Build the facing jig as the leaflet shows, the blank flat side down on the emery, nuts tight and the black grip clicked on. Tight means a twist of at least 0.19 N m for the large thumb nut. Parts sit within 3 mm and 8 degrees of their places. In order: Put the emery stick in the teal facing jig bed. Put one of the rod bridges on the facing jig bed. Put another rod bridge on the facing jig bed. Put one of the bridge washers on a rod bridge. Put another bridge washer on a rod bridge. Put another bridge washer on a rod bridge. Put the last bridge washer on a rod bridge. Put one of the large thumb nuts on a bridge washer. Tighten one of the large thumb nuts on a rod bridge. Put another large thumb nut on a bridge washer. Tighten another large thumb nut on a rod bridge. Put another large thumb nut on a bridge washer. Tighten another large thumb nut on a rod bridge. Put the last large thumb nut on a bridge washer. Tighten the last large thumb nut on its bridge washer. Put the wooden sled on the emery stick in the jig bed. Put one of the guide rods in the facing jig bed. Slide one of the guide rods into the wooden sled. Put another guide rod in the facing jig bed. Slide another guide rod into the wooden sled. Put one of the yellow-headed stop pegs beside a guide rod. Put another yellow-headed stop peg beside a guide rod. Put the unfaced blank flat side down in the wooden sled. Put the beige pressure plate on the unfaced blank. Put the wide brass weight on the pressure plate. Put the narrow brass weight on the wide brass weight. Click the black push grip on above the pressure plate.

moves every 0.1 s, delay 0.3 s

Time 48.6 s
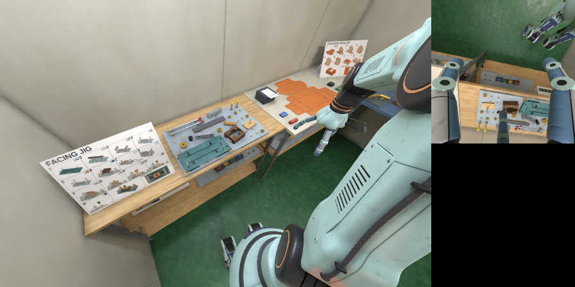C553 R603615346500600499403500476142t500418647i571541647m429541647e563513280

hold
B502498502
B509494507
B517487514
B526481521
B533476527
B540472532
B543470535
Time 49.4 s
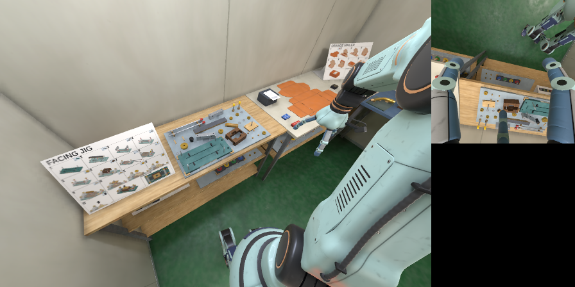C552 R603615346500600500403500476142t500418647i571541647m429541647e562513278

B546468537
B547468538
B547468538
B544469535
B539472532
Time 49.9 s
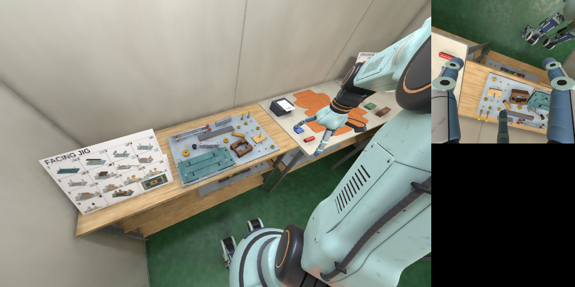C553 R603615346500600499403500476142t500418647i571541647m429541647e562513277

B534476528
B527481522
B519487516
B510493508
hold
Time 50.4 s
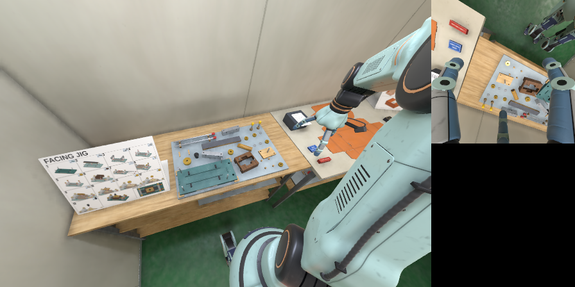C553 R603615345500600499403499476142t500418647i571541647m429541647e563513279

hold
hold
hold
hold
R495503502500503500500t500511500i491495500m509495500
